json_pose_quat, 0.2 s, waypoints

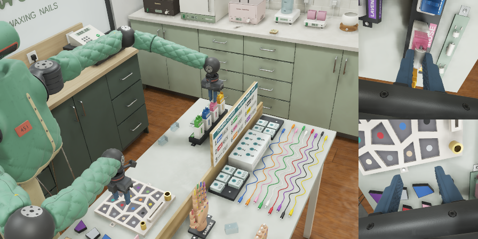R 513 -21 148, 0 0 -100, 98 -21 0, 50. L 692 762 163, 0 0 -100, -97 23 0, 15. Base. Camera 1163 -902 1246, -31 76 -57, 94 32 -9
{"right": {"position": [0.513, -0.021, 0.148], "rotation": [0.001, 0.779, 0.628, -0.002], "gripper": 0.050}, "left": {"position": [0.692, 0.762, 0.163], "rotation": [0.001, 0.621, -0.784, -0.001], "gripper": 0.015}, "base": [0.000, 0.000, 0.000]}

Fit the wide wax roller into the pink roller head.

{"right": {"position": [0.514, -0.021, 0.149], "rotation": [0.001, 0.778, 0.628, -0.002]}, "left": {"position": [0.692, 0.761, 0.160], "rotation": [-0.001, 0.621, -0.784, -0.001], "gripper": 0.009}}
